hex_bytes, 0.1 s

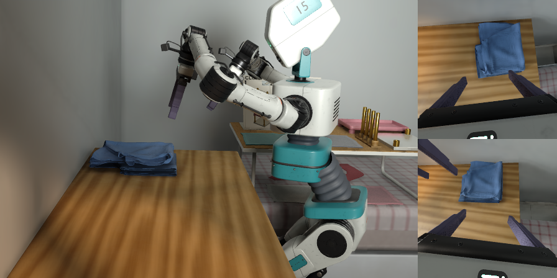R 22 296 1913, -53 83 -19, -5 20 98, 124. L -113 282 1710, -27 96 10, -7 -12 99, 124. Base. Camera 1288, 1 22 98, 100 -4 0

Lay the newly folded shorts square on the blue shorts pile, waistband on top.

7D281E7C17E57EA8110007897827B38007F3825007800800800
